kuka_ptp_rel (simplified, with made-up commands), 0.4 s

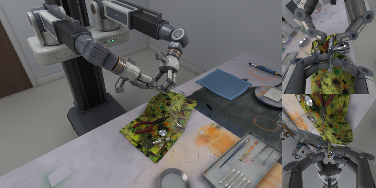R joints -1 91 168 45 -75 161, 705 4 132, 27 69 -68, -90 -6 -42, 17, tips 0 -18 129, 12 16 131, -12 16 131. L joints 4 86 171 52 -72 -22, 718 34 101, 32 -73 -60, -91 -6 -42, 5, tips 0 15 130, 12 -7 131, -12 -7 131. Torso joints 596. Camera 1149 -351 543, -65 44 -62, 59 81 -3

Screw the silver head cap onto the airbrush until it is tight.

R: PTP_REL {A1 -0.54, A2 0.43, A3 -3.2, A4 -0.13, A5 0.20, A6 -7.55}
R: GRIP(16.4)
L: GRIP(0.0)
